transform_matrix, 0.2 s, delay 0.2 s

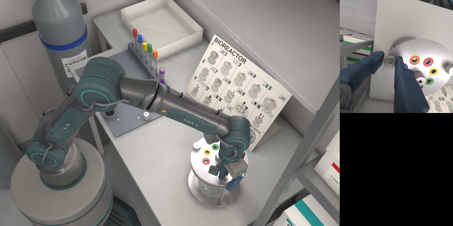R 274 -530 206, 0 0 -100, 48 88 0, 31. Base. Camera -248 -668 1223, 50 34 -80, 56 -83 0
matrix: -0.875 0.483 -0.003 0.274 0.483 0.875 -0.001 -0.530 0.002 -0.002 -1.000 0.206; gripper: 0.031
base: 0.000 0.000 0.000

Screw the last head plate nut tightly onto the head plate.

matrix: -0.904 -0.428 -0.001 0.262 -0.428 0.904 -0.001 -0.530 0.001 -0.001 -1.000 0.206
